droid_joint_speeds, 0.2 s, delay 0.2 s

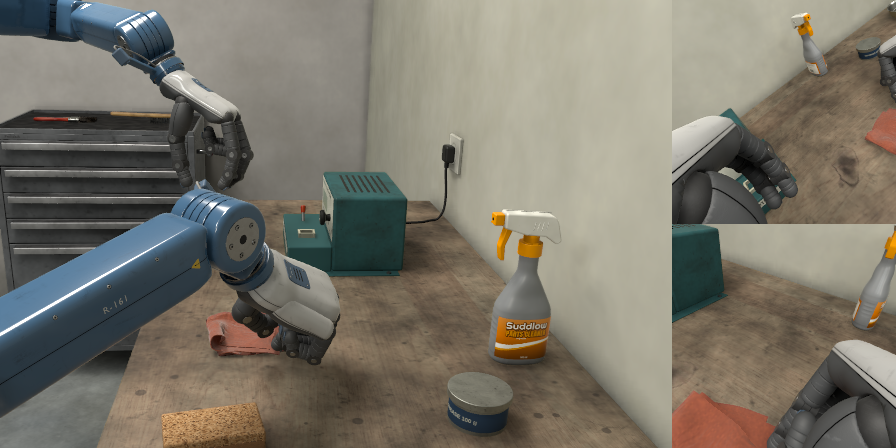R joints 40 32 -50 102 52 -62 41, 714 -8 24, -21 40 -89, 94 33 -8, 0, tips 30 62 114, 24 68 177, 9 62 106, -14 57 94, -32 55 85. L joints 80 84 -87 138 58 -57 57, 561 321 181, -1 -14 -99, -99 14 -1, 51, tips 21 -30 177, 34 -102 178, 9 -102 178, -14 -57 94, -31 -56 85. Torso joints 469. Camera 762 -856 469, 3 95 -30, 100 -2 4

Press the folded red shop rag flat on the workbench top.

[-0.01, 0.00, 0.00, -0.01, 0.00, 0.01, -0.01, 1.00, 0.000, 0.000, 0.000, 0.000, 0.000, 0.000, 0.000, 0.000, 0.000, 0.000, 0.000, 0.000, 0.000, 0.000, 0.000, 0.00, 0.00, 0.00, 0.00, 0.00, 0.00, 0.00, 0.63, 0.000, 0.000, 0.000, 0.000, 0.000, 0.000, 0.000, 0.000, 0.000, 0.000, 0.000, 0.000, 0.000, 0.000, 0.000, 0.000]
